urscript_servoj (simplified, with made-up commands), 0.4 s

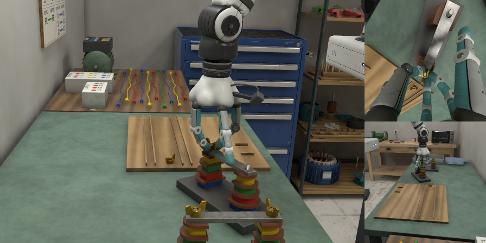R joints -23 36 111 0 33 30, 519 192 120, 1 0 -100, 99 -12 1, 11, tips 0 -13 146, 99 -32 141, 9 9 146, -3 14 146, -90 -29 145. Torso joints 763. Base. Camera 672 1071 451, -9 -95 -31, -100 9 4
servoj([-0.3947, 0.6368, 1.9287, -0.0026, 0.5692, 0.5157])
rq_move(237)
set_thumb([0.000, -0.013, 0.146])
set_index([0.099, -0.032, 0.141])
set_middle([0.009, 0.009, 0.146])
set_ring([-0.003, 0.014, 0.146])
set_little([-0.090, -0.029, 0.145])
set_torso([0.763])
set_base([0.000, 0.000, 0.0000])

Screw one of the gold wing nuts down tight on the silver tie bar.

servoj([-0.3930, 0.6406, 1.9250, 0.0044, 0.5751, 1.2893])
rq_move(255)
set_thumb([0.001, -0.003, 0.140])
set_index([0.100, -0.032, 0.140])
set_middle([0.000, 0.004, 0.141])
set_ring([0.000, 0.004, 0.141])
set_little([-0.090, -0.029, 0.144])
set_base([0.000, 0.000, -0.0002])
